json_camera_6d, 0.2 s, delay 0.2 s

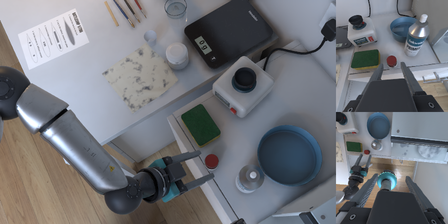R 117 205 443, 12 32 94, 50 80 -34, 80. L 79 125 743, 70 -12 70, 47 82 -33, 50. Camera 1602, -12 -32 -94
{"right": {"position": [0.117, 0.205, 0.443], "rotation": [0.859, -0.508, 0.059, 0.496, 0.800, -0.337], "gripper": 0.080}, "left": {"position": [0.079, 0.125, 0.743], "rotation": [0.536, -0.561, -0.630, 0.466, 0.820, -0.333], "gripper": 0.050}}

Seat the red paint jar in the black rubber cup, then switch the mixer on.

{"right": {"position": [0.117, 0.205, 0.443], "rotation": [0.859, -0.508, 0.060, 0.496, 0.800, -0.337], "gripper": 0.080}, "left": {"position": [0.103, 0.121, 0.766], "rotation": [0.536, -0.561, -0.631, 0.465, 0.820, -0.334], "gripper": 0.029}}
